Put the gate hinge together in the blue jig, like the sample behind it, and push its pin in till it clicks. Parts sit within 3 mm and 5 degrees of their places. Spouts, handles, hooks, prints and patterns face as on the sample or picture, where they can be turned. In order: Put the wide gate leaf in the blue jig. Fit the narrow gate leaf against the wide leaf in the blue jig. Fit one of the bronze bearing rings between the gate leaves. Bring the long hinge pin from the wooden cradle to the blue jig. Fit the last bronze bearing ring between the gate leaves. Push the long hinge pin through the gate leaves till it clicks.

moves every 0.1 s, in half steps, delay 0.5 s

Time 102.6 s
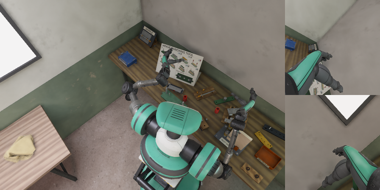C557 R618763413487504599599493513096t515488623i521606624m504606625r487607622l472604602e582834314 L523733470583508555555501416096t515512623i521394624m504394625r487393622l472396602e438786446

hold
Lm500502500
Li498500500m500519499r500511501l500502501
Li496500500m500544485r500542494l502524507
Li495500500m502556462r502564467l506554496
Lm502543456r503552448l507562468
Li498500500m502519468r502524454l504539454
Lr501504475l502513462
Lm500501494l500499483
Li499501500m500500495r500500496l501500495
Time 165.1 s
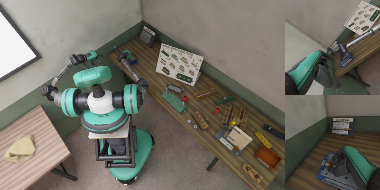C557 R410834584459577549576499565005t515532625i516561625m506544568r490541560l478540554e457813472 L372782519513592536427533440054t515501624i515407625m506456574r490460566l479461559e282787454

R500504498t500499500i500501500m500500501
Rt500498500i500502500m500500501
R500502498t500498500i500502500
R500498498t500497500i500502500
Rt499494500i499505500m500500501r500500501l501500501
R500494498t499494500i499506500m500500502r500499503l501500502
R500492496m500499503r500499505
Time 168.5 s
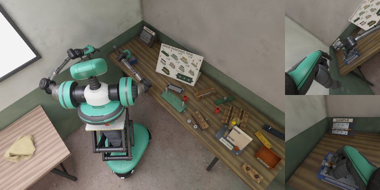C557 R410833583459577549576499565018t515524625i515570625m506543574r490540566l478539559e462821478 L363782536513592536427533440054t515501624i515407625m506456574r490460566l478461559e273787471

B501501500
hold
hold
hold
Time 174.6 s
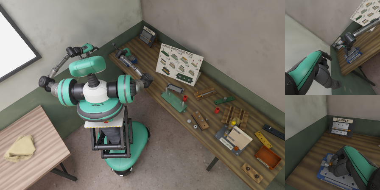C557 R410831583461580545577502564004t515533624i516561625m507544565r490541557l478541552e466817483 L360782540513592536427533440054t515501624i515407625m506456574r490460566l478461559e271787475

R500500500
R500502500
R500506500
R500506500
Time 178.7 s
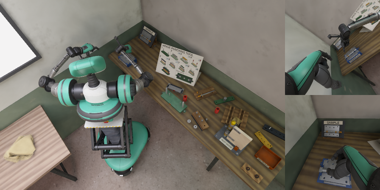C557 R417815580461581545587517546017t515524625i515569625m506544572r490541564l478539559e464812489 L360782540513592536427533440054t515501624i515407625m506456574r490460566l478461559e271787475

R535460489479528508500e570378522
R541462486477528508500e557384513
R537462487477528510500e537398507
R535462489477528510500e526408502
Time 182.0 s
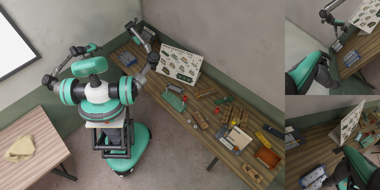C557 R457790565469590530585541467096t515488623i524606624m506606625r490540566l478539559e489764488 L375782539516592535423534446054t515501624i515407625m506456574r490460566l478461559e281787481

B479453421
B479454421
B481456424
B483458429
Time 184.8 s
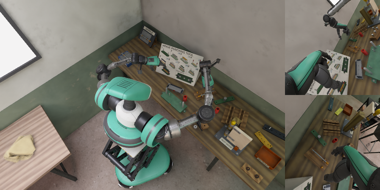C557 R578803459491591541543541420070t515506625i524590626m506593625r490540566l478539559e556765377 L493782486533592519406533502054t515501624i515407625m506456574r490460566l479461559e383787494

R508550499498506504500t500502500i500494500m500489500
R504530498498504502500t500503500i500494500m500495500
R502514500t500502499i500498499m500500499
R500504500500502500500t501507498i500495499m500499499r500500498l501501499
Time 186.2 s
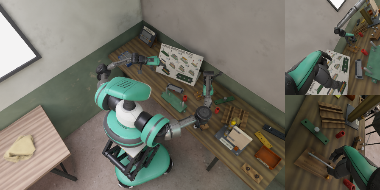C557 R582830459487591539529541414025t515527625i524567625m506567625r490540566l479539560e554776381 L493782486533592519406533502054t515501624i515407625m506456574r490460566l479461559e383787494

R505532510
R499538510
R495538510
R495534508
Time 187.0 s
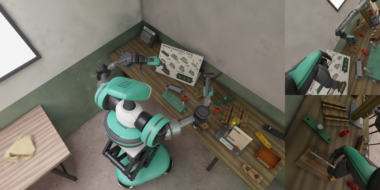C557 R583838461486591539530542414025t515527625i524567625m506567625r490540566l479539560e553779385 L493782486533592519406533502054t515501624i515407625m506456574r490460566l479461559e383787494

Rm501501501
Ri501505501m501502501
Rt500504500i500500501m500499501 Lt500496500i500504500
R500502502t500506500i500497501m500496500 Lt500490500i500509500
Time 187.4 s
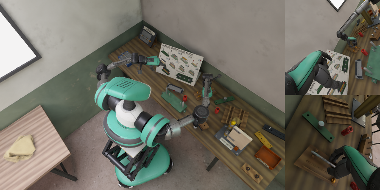C557 R583841462487591540530542414023t515527625i523564625m506566625r490540566l479539560e552780385 L493782486533592519406533502054t515501624i515407625m506456574r490460566l478461559e383787494

R500496504t500506500m500495500 Lt500487500i500513500
R500492504500500502500t500506500i500496500m500495500 Lt500487500i500513500
R500488502t500505500i500495500m500495500 Lt500488500i500513500
R500490500t500505500i500494500m500495500 Lt500490500i500512500
Rt500505500i500495500m500495500 Lt500491500i500505500
Rt500505500i500499500m500494500 Lt500493500i500504500
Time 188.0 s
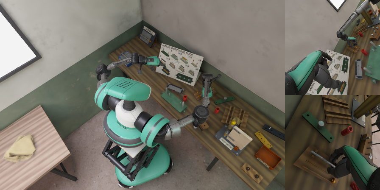C557 R583841462487591539530541414017t515531625i523562625m506563625r490540566l479539560e552780386 L493782486533592519406533502045t515495624i515413625m506456574r490460566l479461559e383787494

Rt500504499i500497499m500498499 Lt500499500i500504500
Rt501511496i499494498m499496497r500500498l500500498 Li500502500
Rt502517493i498491496m499493495r500500497l501500497 Lt500499500i500502500
Rt502518492i498490496m499492495 Lt501491498i501508498m500500499r500499499l500500499
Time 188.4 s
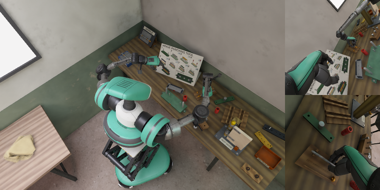C557 R583840462486591539529542414007t515536625i524557626m506558626r490540566l479539560e552780386 L493782486533592519406533502023t515481624i515428625m506456574r490460566l478461559e383787494

Rt502517493i498490496m500491496r500500497l501501497 L500500498t501499500i500501500m500500501r500500501l501500500
R500490500r500500497 L508504497498496498500t500500501i499498500m500500501r500500501
R500480500l500500498 L516510495494490497500t500503501i499495501r500500501l500500501
R500468500r500500497l500500498 L533520493486482495500
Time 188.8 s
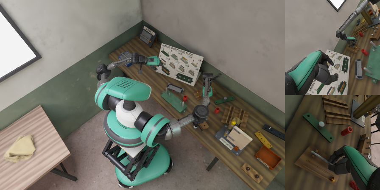C557 R583840462486591539529542414004t515538625i524556626m506557626r490540565l478539559e552780386 L493782486533592519406533502019t515478624i515431625m506456574r490460566l478461559e383787494

R500458498500498500500 L547530488483476492500
R501452490500490500500r500501497l500501498e512474483 L556534485481472492500
R500452482502482500500 L558534485481470490500
R497466472500476500500t502517494r500501498l500501498 L558536485479470490500
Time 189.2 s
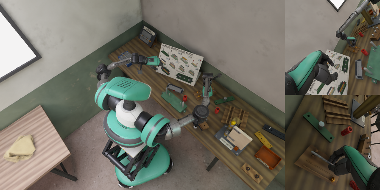C557 R583839462486591539529542414003t515538624i524556625m507557625r490540561l479540555e552779386 L495783485533592519406534499016t515475624i515432625m507456574r490460566l479461559e385788494

R497478468500472500500 L556536483479470490500
R497486468500470502500 L556538485479470490500
R497486468500470502500r500501499l500501499 L558536485481468490500
R497486468500470500500 L556538485481468492500
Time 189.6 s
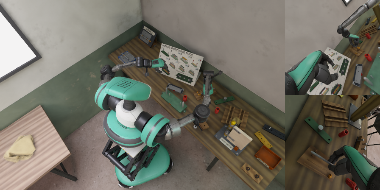C557 R583830461484591539534542416003t515538624i524556625m507557625r490540559l478540553e554775383 L505789483535593512410537478017t515475624i515431625m507456575r490460566l478461560e396795494

R497486468502470500500 L554540483479470492500
R497486468502470500500r499501499 L554540483479470490500
R497486468500470500500 L554542483481470490500
R497486468500470500500 L552544485481470490500
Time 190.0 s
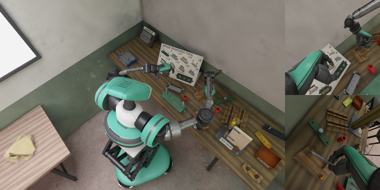C557 R582826454476591535550542424003t515538624i524556625m507556625r490541557l478541552e557774374 L517797480539592506420537453017t515475624i515431625m507456575r490460566l478461560e409803491

R497488468500470500500 L552544485479470490500e548524462
R497488468500470500500 L550546482479468490500e548522460
R497486468500470500500 L550546480481468490500
R495486467500470500500 L548548480481470492500
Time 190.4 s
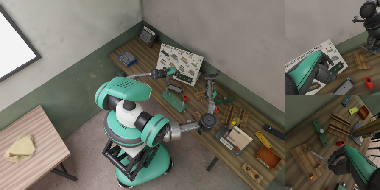C557 R581823447470591529565542437003t515538624i524556625m507556625r490542556l478542551e559773365 L529805476544590501435532431017t515475624i515431625m507456575r490460566l478461560e421810484

R495486469500470500500e501488464 L548546482479470492500
R497486470500470502500 L548546482479470490500
R497486470500472502500 L550548482479470490500
R497486472500474500500 L548544482481470490500e544496458
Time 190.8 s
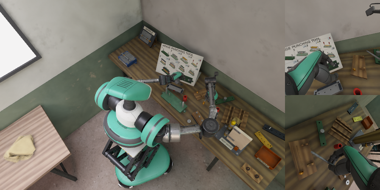C557 R580821440464591521578542453003t515538624i524556625m507556625r490542556l478542551e560772357 L540815472550586498455524414017t515475624i515431625m507456575r490460566l478461560e431815475

R496488474500476500500 L544542482483472492500e541482473
R498490482500482500500 L531530487487480493500e531480487
R497494490500488500500 L521520492490488495500e521486494
R498496496 L510508497496494498500
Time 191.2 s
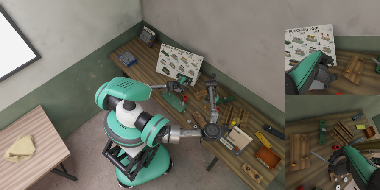C557 R579819433460591513586542471003t515538624i524556625m507557625r490542556l478542551e560770349 L551825468556583496476511404017t515475624i515431625m507456575r490460566l478461560e441818464

Rt503517494m498490495r500501500
hold
hold
L506502505500500502500
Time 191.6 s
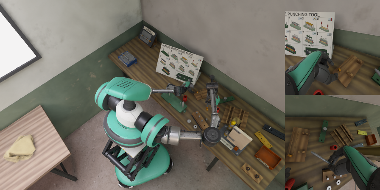C557 R578817428458591506589542484003t515538624i524556625m507557625r490542556l478542551e559769344 L559832465561579496493500400017t515475624i515431625m507456575r490460566l478461560e448815460

L515508509499498506500e518480504
L527514512499496508500e530464503
L533522515501496510500e536458499
L523530512e526468500
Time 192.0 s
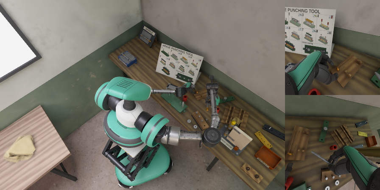C557 R578816428458591506589542485003t515538624i524556625m505556625r490543556l478542551e559769344 L560833465561579497495500400017t515475624i515431625m507456575r490460566l478461560e448815460

L509534507e512482505
L502532502500500500500e504490504
L500528502e502494502
L500522500e502496504
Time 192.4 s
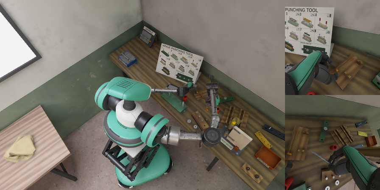C557 R578816428458591506589542485003t515538624i524556625m505556625r490543556l478542551e559769344 L564836467558581498497499400017t515475624i515431625m507456575r490460566l478461560e454809460

L498514500e502496504
L498508500e502498502
Lt498501500
hold
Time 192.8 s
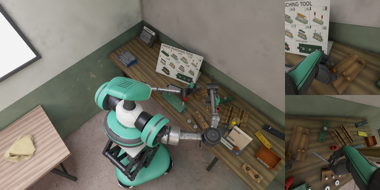C557 R578816428458591506589542485003t515538624i524556625m505556625r490543556l478542551e559769344 L567843468556583498497500400017t515475624i515431625m507456575r490460566l478461560e455806461

hold
L502500500502498502500t497499500i500503500
L502496498t498497500i500505500e510488501
L502494498502498502500i500505500
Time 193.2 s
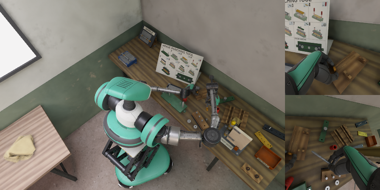C557 R578816428458591506590542485003t515538624i524556625m505556625r490543556l478542551e559769344 L567845468556583498497500400016t517474624i515431625m507456575r490460566l478461560e455805462

Lt499497500i500505500
L500498500t500497500i501505500
L500498500t500497500i501505500
Lt500497500i501505500
Lt500499501i500501500
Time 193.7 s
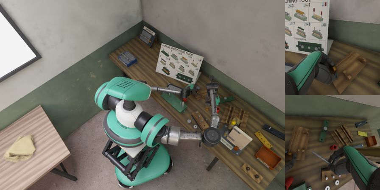C557 R578817428458591506589542485003t515538624i524556625m505556625r490543556l478542551e559769344 L567844468556583499498500400013t515473624i515434625m507456575r490460566l478461560e456803462

Lt500497499i500504498m500500499r500500499l501500499
L500496500t501494498i501507497m500500497r500500497l501500497
Rt502518494m500491496 L500488500
L498474500t501492498i501507498m500500497r500500497l501500497e501482514
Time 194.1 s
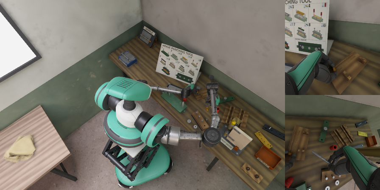C557 R578816428458591506589542485003t515538624i524556625m505556625r490543556l478542551e559769344 L567844468555583499499500400008t515470624i516439626m507456575r490460566l478461560e457803462

L496452502m500500497r500500497l501500497e502464528
L490440505500504500500m500500497r500500497e493470534
L462452525500518500500m500500497r500500497l500500498
L430472546498530500500
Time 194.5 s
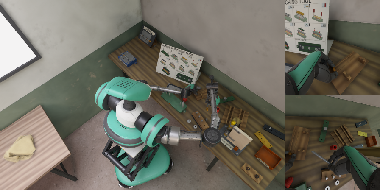C557 R578817428458591506589542485003t515538624i524556625m505556625r490543556l478542551e559769344 L567844468555583499499500400006t515470624i516441625m507456573r490460565l479461558e457803462

L410484558498536500500m500500497r500499498l500499498
L406488558500538500500e378502584
L407488556500540500500e375490571
L409490554500540500500m500500498r499499499l500499499e374484557
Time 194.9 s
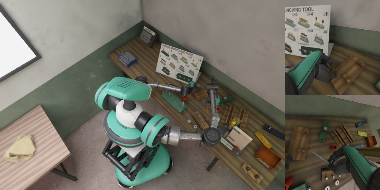C557 R578817428458591506589542485003t515538625i524556625m506556625r490543556l478542551e559769344 L566834469555583498496501400006t515469624i516441625m507456569r491460561l480461555e453798470

L409488556500540500500e378478543
L409490556498540500500e383472534
L409490556498540500500e389466524
L411490556500538500500e398462515
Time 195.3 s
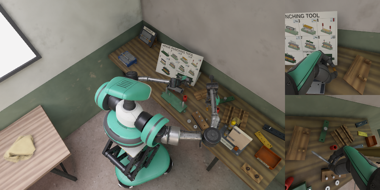C557 R578817428458591506589542485003t515538625i524556625m506556625r490543556l478542551e559769344 L547831480553583484471501404006t515469624i516441625m507456566r491459559l479460553e429799487

L415488555500536500500
L421488549498534500500
L442492537498526500500
L464494523500516500500
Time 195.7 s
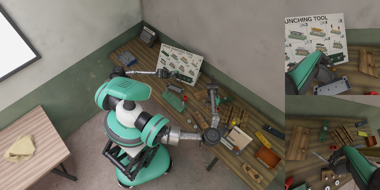C557 R578817428458591506589542485003t515538625i524556625m506556625r490543556l478542551e559769344 L528829491546583470445500416006t515469624i516441625m507456565r490459558l479459552e404794495

L483498509500508500500
hold
hold
hold
